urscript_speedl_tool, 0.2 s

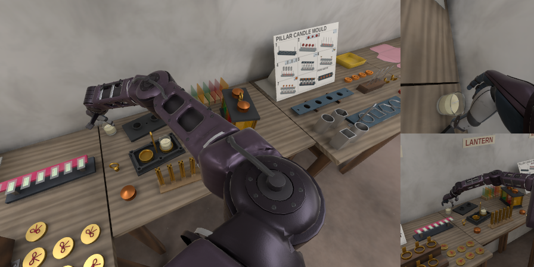R -389 516 498, 11 96 25, -91 0 41, 42, tips 13 2 105, 13 77 105, 5 36 62, -9 34 55, -18 33 50. Base. Head -56 50. Camera 584, 0 77 64, 100 0 0

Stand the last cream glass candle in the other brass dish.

speedl(in_tool([0.010, -0.003, 0.045, 0.00, 0.00, 0.00]), a=5)
rq_move(142)
set_thumb([0.001, 0.022, 0.000])
set_index([-0.002, -0.031, 0.000])
set_middle([0.000, 0.000, 0.000])
set_ring([0.000, 0.000, 0.000])
set_little([0.000, 0.000, 0.000])
set_base([0.000, 0.000, 0.00])
set_head([0.00, 0.00])
